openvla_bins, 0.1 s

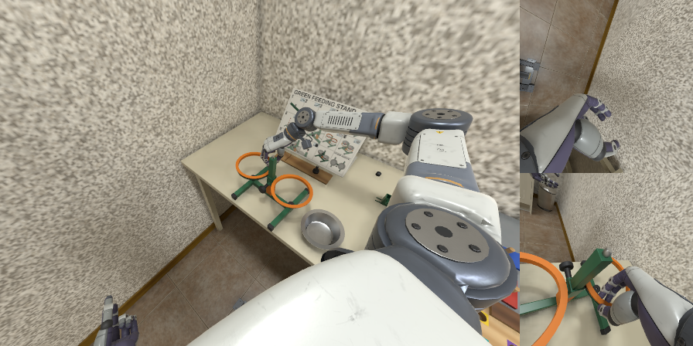R 46 -41 737, -7 67 74, -100 -2 -8, 7, tips 15 34 124, 24 56 125, 6 56 125, -10 43 56, -22 42 51. L -375 336 449, -48 -65 60, 37 -76 -53, 46, tips 15 -17 125, 24 -77 126, 7 -77 125, -9 -40 66, -22 -39 60. Base. Head -34 48. Camera 1502, 0 -68 -74

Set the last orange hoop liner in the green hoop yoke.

128 129 129 128 128 128 0 128 128 128 128 128 128 128 128 128 128 128 128 128 128 128 128 128 128 128 128 128 121 128 128 128 128 128 128 128 128 128 128 128 128 128 128 128 128 128 128 128 128
